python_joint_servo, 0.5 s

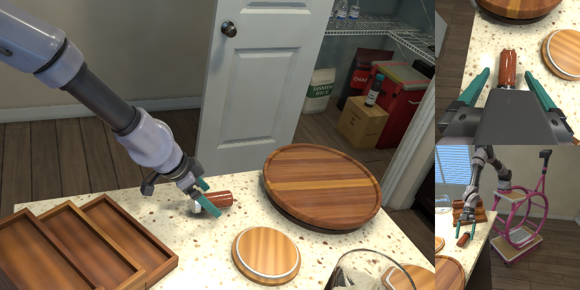R joints -28 56 11 83 -19 3 4, 876 391 30, 45 43 -78, 69 -72 0, 80. Camera 1108 -292 726, -26 76 -59, 90 42 13
arm.servo_j([-0.493, 0.982, 0.185, 1.456, -0.331, 0.056, 0.073])
arm.gripper.move(0.080)

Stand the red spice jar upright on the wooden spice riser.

arm.servo_j([-0.500, 1.009, 0.178, 1.435, -0.329, 0.045, 0.074])
arm.gripper.move(0.016)
